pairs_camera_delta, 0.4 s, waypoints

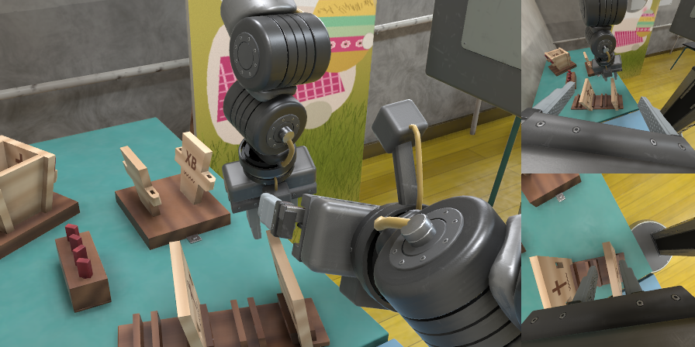R 17 71 803, 6 67 74, 97 -23 13, 38. L 64 38 505, -21 -10 97, 96 16 22, 110. Base. Camera 617, 0 -88 -48

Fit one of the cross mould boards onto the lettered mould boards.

R: position x=+11 y=+23 z=-17 rotation rx=+0.4 ry=+1.8 rz=-0.6 | L: position x=+0 y=+0 z=+0 | base forward=+0 left=+0 turn_left=+0.0
